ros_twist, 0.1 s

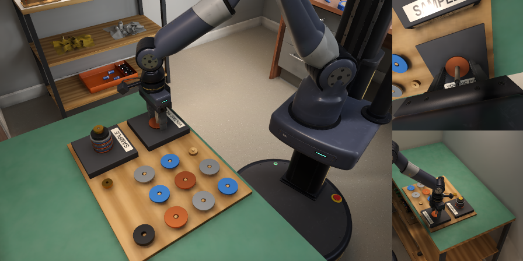R 427 -342 48, 0 1 -100, -24 -97 -1, 58. Base. Camera 885 209 656, -56 -48 -68, -66 75 1

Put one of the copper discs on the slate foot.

twist: {linear: {x: 0.000, y: 0.000, z: 0.000}, angular: {x: 0.00, y: 0.00, z: 0.00}}
gripper: {position: 0.069}
cmd_vel: {linear: {x: 0.000, y: 0.000}, angular: {z: 0.00}}
